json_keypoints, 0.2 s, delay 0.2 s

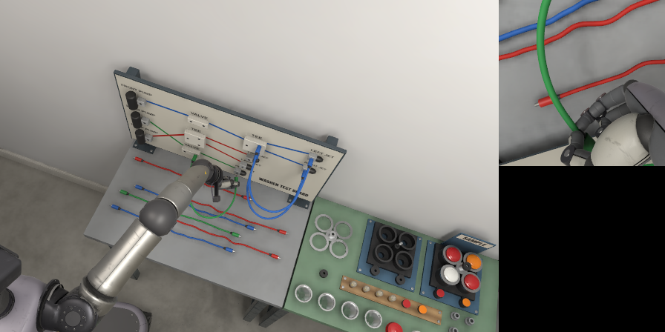R 567 -479 90, 22 -89 -39, 13 42 -90, 0, tips 15 31 90, 16 46 91, 5 38 53, -8 37 46. Base. Camera -23 -455 1443, 45 -3 -89, 15 -98 11
{"arm": {"points": [540.7, -371.5, 137.1, 566.2, -482.8, 99.2, 568.7, -474.4, 81.2], "thumb": [14.6, 31.3, 89.9], "index": [15.6, 46.1, 91.4], "middle": [5.4, 37.6, 52.8], "ring": [-8.4, 36.5, 46.5]}, "base": [0.0, 0.0, 0.000]}

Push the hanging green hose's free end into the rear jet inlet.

{"arm": {"points": [552.8, -367.0, 139.5, 578.5, -478.5, 101.9, 581.0, -469.9, 83.6], "thumb": [16.6, 45.1, 81.9], "index": [18.8, 33.4, 83.2], "middle": [5.4, 37.6, 52.7], "ring": [-8.4, 36.1, 46.8]}, "base": [0.1, 0.0, 0.001]}
